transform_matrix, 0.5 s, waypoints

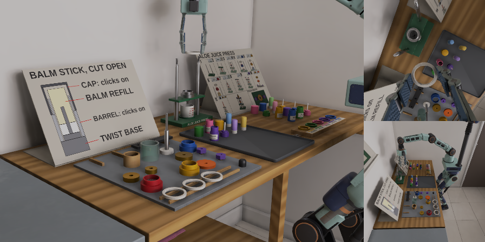R 656 208 310, 1 1 -100, -76 -64 -1, 56. Base. Camera -341 1370 441, 65 -72 -26, -74 -67 1
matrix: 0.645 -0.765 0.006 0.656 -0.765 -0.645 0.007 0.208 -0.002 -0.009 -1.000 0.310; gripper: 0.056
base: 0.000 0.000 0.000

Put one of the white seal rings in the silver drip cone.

matrix: 0.638 -0.770 0.001 0.656 -0.770 -0.638 0.007 0.207 -0.005 -0.005 -1.000 0.309; gripper: 0.049
base: 0.074 -0.063 0.000
